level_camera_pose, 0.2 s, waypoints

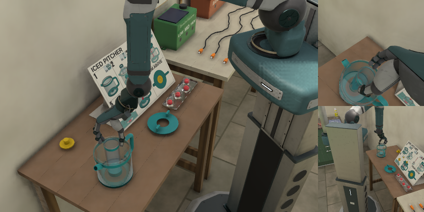R -161 802 748, 5 96 -27, -93 14 33, 60, tips 15 9 124, 21 84 125, 4 84 125. Base. Camera 974, 0 65 76, 100 0 0
R460701437505596473407514533060t500500500i500500500m500500500 B500500500

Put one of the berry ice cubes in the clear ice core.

R464697443504597477406512533047t501513500i500493500m500496500
